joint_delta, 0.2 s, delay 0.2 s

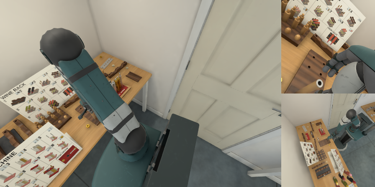R joints 18 35 139 -31 0, 454 -113 182, 0 0 -100, 95 -31 0, 40, tips 15 19 124, 24 75 125, 7 75 125. Torso joints 798. Base. Head -65 55. Camera -31 107 940, 24 -52 -82, -91 -42 0

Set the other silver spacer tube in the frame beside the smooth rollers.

R500567476456500501t500500500i500500500m500500500 B500500500
